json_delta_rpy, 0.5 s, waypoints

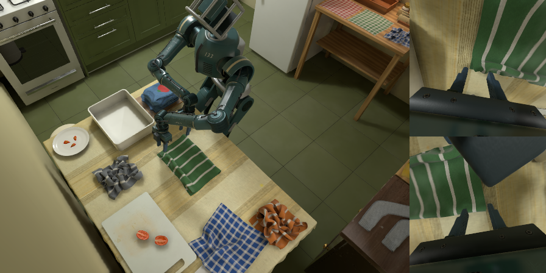R 356 179 828, 29 10 -95, 19 -98 -5, 44. L 512 205 826, 18 10 -98, -19 98 7, 44. Base. Camera 806 1071 2180, -32 -48 -82, -84 54 1

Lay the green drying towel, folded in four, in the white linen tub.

{"right": {"position": {"x": 0.1, "y": 0.3, "z": -41.8}, "rotation": {"roll": 0.0, "pitch": 0.0, "yaw": 0.4}}, "left": {"position": {"x": 0.4, "y": -1.1, "z": -41.8}, "rotation": {"roll": 0.0, "pitch": -0.1, "yaw": 0.0}}, "base": {"forward": 0.0, "left": 0.1, "turn_left": 0.0}}
